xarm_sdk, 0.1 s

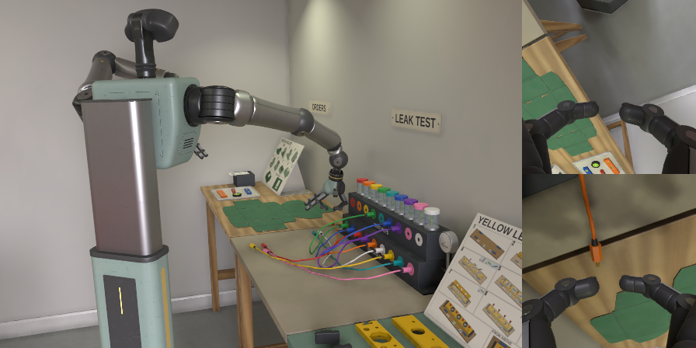R 671 -449 68, 15 19 -97, -37 92 12, 19, tips 0 -19 129, 23 103 129, 0 18 131, -23 103 129. L 433 120 318, 0 0 -100, -10 100 0, 20, tips 0 20 129, 23 -103 129, 0 -18 131, -23 -102 129. Base. Camera -1258 -883 628, 91 35 -20, 35 -94 -4
right.set_servo_cartesian([671.1, -449.1, 67.7, 172.8, 12.1, -159.9])
right.set_gripper_position(129)
right.move_thumb(0.0, -19.0, 128.8)
right.move_index(23.0, 102.6, 129.1)
right.move_middle(0.0, 17.8, 130.7)
right.move_ring(-23.0, 102.9, 128.9)
left.set_servo_cartesian([432.7, 120.1, 318.4, 180.0, 0.0, -174.5])
left.set_gripper_position(132)
left.move_thumb(0.0, 19.5, 128.6)
left.move_index(23.0, -102.7, 129.1)
left.move_middle(0.0, -17.7, 130.8)
left.move_ring(-23.0, -102.5, 129.0)
base.move(0.0, 0.0, 0.0)

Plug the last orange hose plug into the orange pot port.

right.set_servo_cartesian([670.1, -450.7, 59.0, 173.3, 12.9, -160.8])
right.set_gripper_position(128)
right.move_thumb(0.0, -18.9, 128.8)
right.move_index(23.0, 102.2, 129.4)
right.move_middle(0.0, 17.7, 130.6)
right.move_ring(-23.0, 103.0, 129.3)
left.set_servo_cartesian([432.9, 120.4, 318.4, 180.0, 0.0, -174.5])
left.move_thumb(0.0, 19.4, 128.6)
left.move_index(23.0, -102.4, 129.6)
left.move_middle(0.0, -18.3, 130.9)
left.move_ring(-23.0, -102.2, 129.4)
base.move(0.1, 0.0, 0.0)
